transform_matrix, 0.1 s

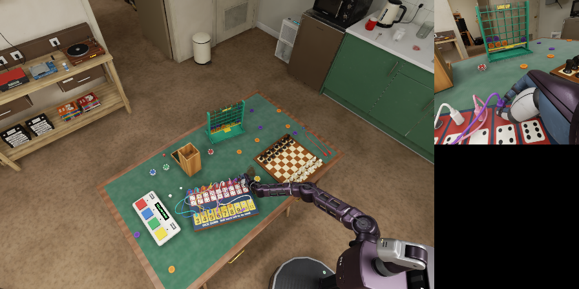R 681 -388 70, 74 10 -66, 17 -98 4, 1, tips 13 28 105, 13 48 106, 6 37 54, -8 36 48, -18 35 44. Base. Camera 556 347 1472, 20 -55 -81, -94 -33 0
matrix: 0.649 0.171 0.741 0.681 0.142 -0.985 0.103 -0.388 0.748 0.039 -0.663 0.070; gripper: 0.001; thumb: 0.013 0.028 0.105; index: 0.013 0.048 0.106; middle: 0.006 0.037 0.054; ring: -0.008 0.036 0.048; little: -0.018 0.035 0.044
base: 0.000 0.000 0.000

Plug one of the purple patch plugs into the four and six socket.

matrix: 0.650 0.171 0.740 0.680 0.131 -0.985 0.112 -0.389 0.748 0.024 -0.663 0.065; gripper: 0.000; thumb: 0.015 0.056 0.092; index: 0.019 0.022 0.092; ring: -0.008 0.036 0.047; little: -0.018 0.034 0.044
